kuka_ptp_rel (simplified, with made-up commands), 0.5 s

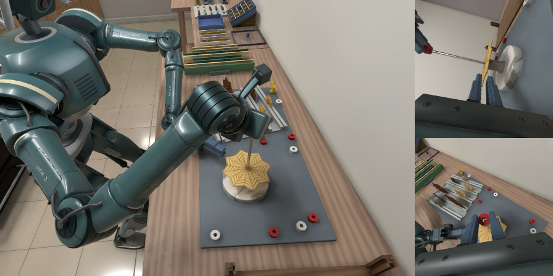R joints 72 50 -36 84 -89 85 -23, 581 -269 275, 46 55 -70, 77 -63 1, 23. L joints 85 -4 -123 88 -27 -60 39, 514 -196 92, 76 -65 0, 0 -1 -100, 11. Torso joints 337. Base. Camera 472 -644 635, 0 68 -73, 100 -4 -4

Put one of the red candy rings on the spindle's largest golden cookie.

R: PTP_REL {A1 -1.69, A2 0.42, A3 -0.05, A4 0.94, A5 -0.16, A6 -1.37, A7 -0.19}
R: GRIP(19.9)
